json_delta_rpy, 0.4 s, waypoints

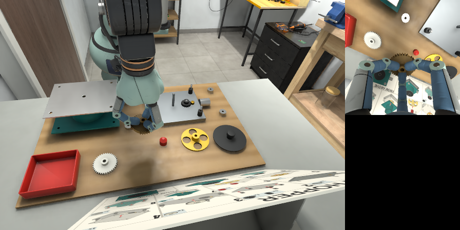R 598 89 127, 0 1 -100, -7 100 1, 13, tips 0 -16 132, 12 7 132, -13 7 132. Base. Camera 915 94 470, -69 14 -71, 15 99 5

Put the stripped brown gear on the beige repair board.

{"arm": {"position": {"x": 27.4, "y": -15.3, "z": -92.8}, "rotation": {"roll": -0.2, "pitch": -0.5, "yaw": 0.0}, "grip": 0.00, "thumb": {"thumb_x": 0.0, "thumb_y": 2.9, "thumb_z": -1.4}, "index": {"index_x": -3.8, "index_y": -1.8, "index_z": -2.8}, "middle": {"middle_x": 4.1, "middle_y": -1.8, "middle_z": -2.4}}}
